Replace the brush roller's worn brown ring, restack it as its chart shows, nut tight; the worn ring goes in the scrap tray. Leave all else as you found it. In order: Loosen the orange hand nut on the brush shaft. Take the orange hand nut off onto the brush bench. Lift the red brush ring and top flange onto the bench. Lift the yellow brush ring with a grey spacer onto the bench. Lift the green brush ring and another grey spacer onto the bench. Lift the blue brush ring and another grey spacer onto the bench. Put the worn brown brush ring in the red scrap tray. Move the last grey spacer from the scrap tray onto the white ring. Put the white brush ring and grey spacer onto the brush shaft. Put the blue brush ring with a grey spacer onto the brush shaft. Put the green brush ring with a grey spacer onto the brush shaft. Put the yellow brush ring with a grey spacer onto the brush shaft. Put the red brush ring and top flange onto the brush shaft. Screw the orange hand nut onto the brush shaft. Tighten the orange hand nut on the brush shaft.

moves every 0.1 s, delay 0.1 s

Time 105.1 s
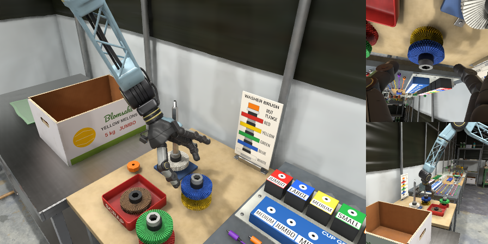C531 R499635411552581473548498587111t500431676i530624658m500566678r470624657e426479383

R510519496t500502500i500501499m500498500
R514525493t500505500m500495500
R515525492t500509500m500491500
R512520493t500511500m500489500
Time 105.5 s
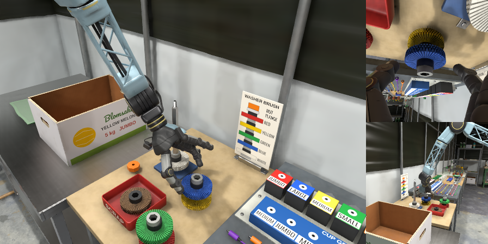C531 R503643409552581473549499587106t500434676i530623658m500563678r470624657e429487386

R509514495t500509500m500489500
R504507497t500507500m500495500
Rt500498500i500501499m500493500r500499501
Rt500506500i500498502m500481499r500494505
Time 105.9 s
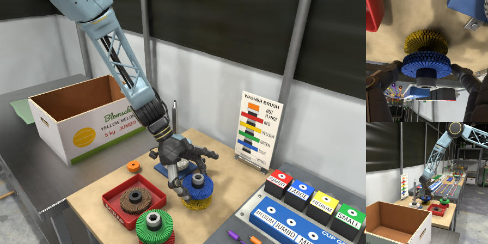C531 R506648407552581473548498587093t500440676i530623659m500556678r470624657e431491386

Rt500514500i500494505m500470496r500493506
R500499499t500518500i500491507m500470496r500492506
R500490499t500524499i500491507m500467495r500492506
R501479500t500525498i500494504r500492506
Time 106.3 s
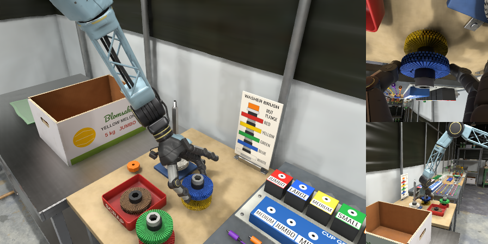C531 R506648407552581473548498588090t500438676i530616664m500552678r470618663e431490386

R501462502i500497502r500492505
R501449504t500523498r500492505e498462479
R501440507m500466494r500492505
R501439509r500492505
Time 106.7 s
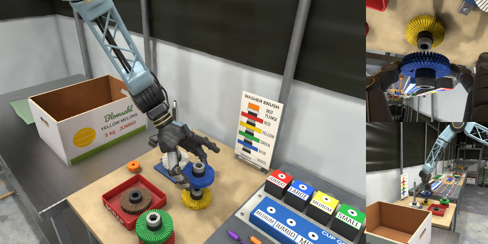C531 R507630408552581473548498588090t500440676i530606672m500553678r470607670e428474378

R498439514i500502499r500492505
R495441518
R491444523
R486448528e488479489
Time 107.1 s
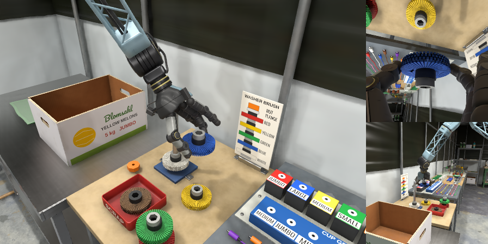C531 R506607414552581473548498588090t500440676i530607671m500553678r470599675e424462371

R479454534
R476461539
R473475544
R472489545
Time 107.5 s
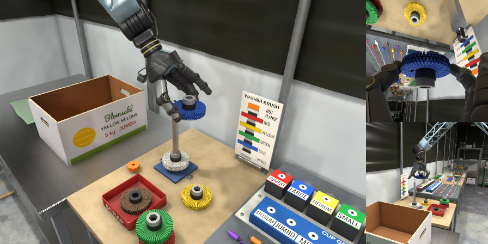C531 R496584430552581473548498588090t500440676i530608671m500553678r470598675e416456371

R478500536
R486505524
R494505511
R498502503
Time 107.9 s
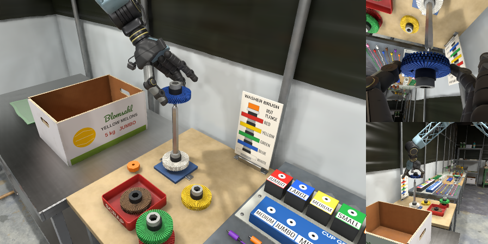C531 R488584444552581473548498587090t500440676i530608671m500553678r470598675e414460377

hold
hold
R501507501
R502515501
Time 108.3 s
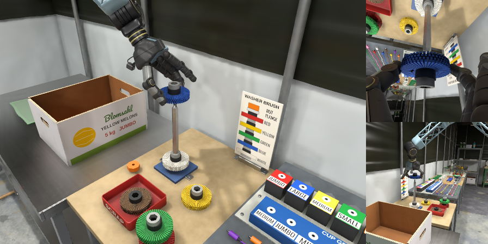C531 R487585445552581473548498588090t500440676i530608671m500553678r470598675e414461378

R501522501e506512506
R500524500
R500526499
R500527500
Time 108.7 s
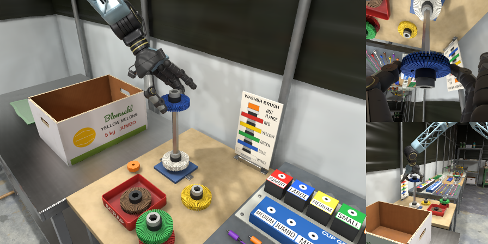C531 R488593445552581473548498588090t500440676i530608671m500553678r470598675e416465380

R500528500
R500529500
R500537500
R500546500
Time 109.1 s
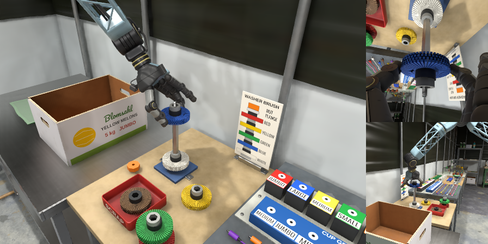C531 R488606445552581473549498587090t500440676i530608671m500553678r470598675e417472385

R500553500e507534516
R500554500e507536515
R500548500e505534514
R500538500t500517500m500474497
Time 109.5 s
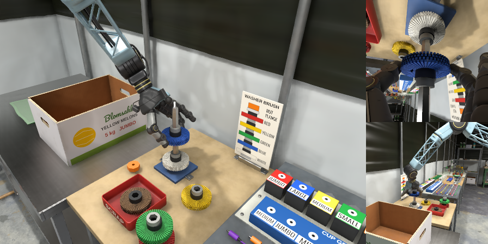C531 R488631445552581472549499587090t500440676i530608671m500553678r470598675e420491393

R500525500t500506500m500491500
R500515500t500499500m500501500
R500506500
R500501500t500499500
